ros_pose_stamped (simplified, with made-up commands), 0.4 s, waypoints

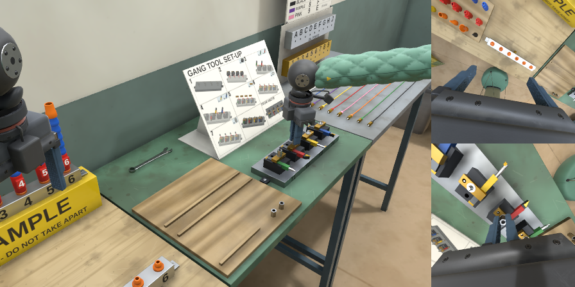R 522 -752 944, 0 0 -100, -67 74 0, 12. L 744 6 1207, 0 0 -100, 0 -100 0, 110. Camera 350 268 1559, 33 -78 -53, -92 -40 0
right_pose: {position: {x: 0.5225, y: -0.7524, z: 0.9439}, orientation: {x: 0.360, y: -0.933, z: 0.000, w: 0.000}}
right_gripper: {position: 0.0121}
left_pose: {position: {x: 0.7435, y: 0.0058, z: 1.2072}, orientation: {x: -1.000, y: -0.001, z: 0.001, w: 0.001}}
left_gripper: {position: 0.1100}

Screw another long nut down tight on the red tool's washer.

right_pose: {position: {x: 0.5224, y: -0.7523, z: 0.9458}, orientation: {x: 0.354, y: -0.935, z: 0.000, w: 0.000}}
right_gripper: {position: 0.0271}
left_pose: {position: {x: 0.7435, y: 0.0055, z: 1.2072}, orientation: {x: -1.000, y: -0.001, z: 0.001, w: 0.002}}
